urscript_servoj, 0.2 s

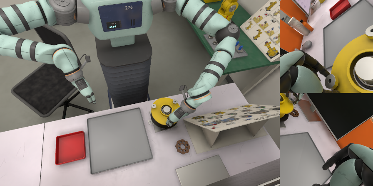R joints 76 86 -80 144 66 -67 89, 379 -198 246, 1 0 -100, 94 35 0, 20, tips 13 17 104, 13 62 106, 6 37 62. L joints 69 55 -77 88 107 -45 -12, 526 140 138, 0 2 -100, -44 90 2, 17, tips 12 -19 104, 12 -61 105, 5 -37 59. Torso joints 282. Base. Camera 732 -68 832, -49 12 -86, 23 97 1
servoj([1.3213, 1.4991, -1.3975, 2.5140, 1.1443, -1.1653, 1.5544]) # right
rq_move(192) # right
set_thumb([0.013, 0.017, 0.104]) # right
set_index([0.013, 0.062, 0.106]) # right
set_middle([0.006, 0.037, 0.062]) # right
servoj([1.2013, 0.9534, -1.3424, 1.5433, 1.8644, -0.7899, -0.2075]) # left
rq_move(200) # left
set_thumb([0.012, -0.019, 0.104]) # left
set_index([0.012, -0.061, 0.105]) # left
set_middle([0.005, -0.037, 0.059]) # left
set_torso([0.282])
set_base([0.000, 0.000, 0.0000])

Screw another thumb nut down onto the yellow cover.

servoj([1.3231, 1.4981, -1.3973, 2.5136, 1.1466, -1.1672, 1.5547]) # right
rq_move(190) # right
servoj([1.2218, 0.9900, -1.4080, 1.6990, 1.3408, -0.7307, 0.5777]) # left
rq_move(199) # left
set_thumb([0.013, -0.019, 0.104]) # left
set_index([0.012, -0.060, 0.105]) # left
set_middle([0.005, -0.037, 0.061]) # left
set_base([0.000, 0.000, 0.0005])
